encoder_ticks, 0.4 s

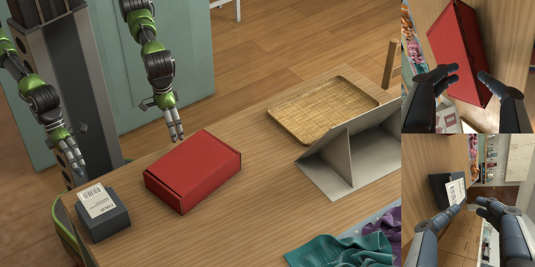R joints 0 -39 111 -9 -39 15, 367 -257 133, 95 -17 -27, 27 -5 96, 28, tips 0 -23 146, 12 22 147, -12 22 146. L joints -26 -6 101 -1 -97 3, 450 41 111, 57 -23 -79, -72 33 -61, 34, tips 0 26 145, 12 -26 147, -12 -25 146. Torso joints 792. Base. Camera 1490 -700 1293, -57 46 -68, 68 73 -7
2051,1601,3315,1945,1602,2221,28,0,-23,146,12,22,147,-12,22,146,1748,1978,3193,2036,939,2076,34,0,26,145,12,-26,147,-12,-25,146,792,0,0,2048

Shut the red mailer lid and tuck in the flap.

2051,1601,3314,1945,1601,2221,29,0,-24,146,12,22,147,-12,22,146,1882,1999,3208,2024,955,1734,34,0,26,145,12,-25,147,-12,-25,146,792,0,0,2048
